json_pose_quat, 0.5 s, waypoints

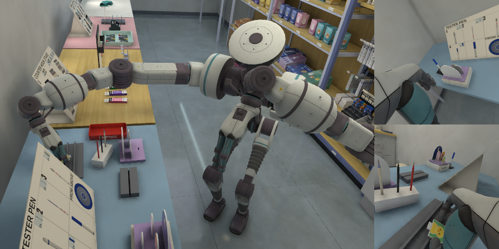R 836 -538 25, -21 19 -96, 47 88 7, 29, tips 24 24 133, 24 92 135, 9 54 93. L 725 134 290, 0 0 -100, -100 0 0, 119, tips 22 14 152, 30 -130 154, 6 -130 154. Base. Camera 1471 360 887, -75 -38 -55, -50 86 8
{"right": {"position": [0.836, -0.538, 0.025], "rotation": [0.129, -0.237, -0.960, -0.068], "gripper": 0.029, "thumb": [0.024, 0.024, 0.133], "index": [0.024, 0.092, 0.135], "middle": [0.009, 0.054, 0.093]}, "left": {"position": [0.725, 0.134, 0.290], "rotation": [0.000, 0.707, -0.707, 0.000], "gripper": 0.119, "thumb": [0.022, 0.014, 0.152], "index": [0.030, -0.130, 0.154], "middle": [0.006, -0.130, 0.154]}, "base": [0.000, 0.000, 0.000]}

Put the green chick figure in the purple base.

{"right": {"position": [0.837, -0.538, 0.010], "rotation": [0.128, -0.237, -0.961, -0.069], "thumb": [0.024, 0.023, 0.133]}, "left": {"position": [0.724, 0.134, 0.290]}}
